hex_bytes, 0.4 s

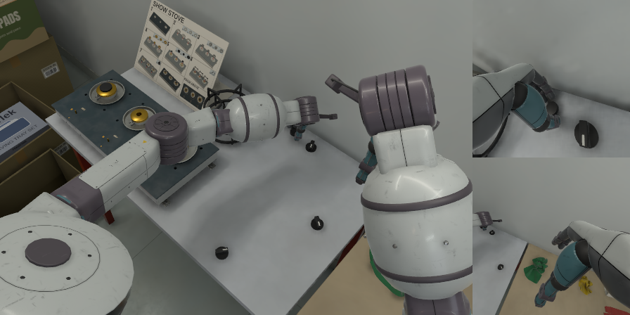R 286 601 487, 0 100 0, 77 0 63, 119, tips 21 -14 152, 30 130 154, 6 130 155. L 231 1161 1059, -1 100 1, 12 2 -99, 42, tips 21 -26 153, 30 -87 155, 6 -89 154. Base. Camera 1183, 1 78 62, 100 -1 0

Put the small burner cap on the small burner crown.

8008008008008008000008008008008008008008008008008017FC80C800800800C418087C18017FF85C80180184C804800800800
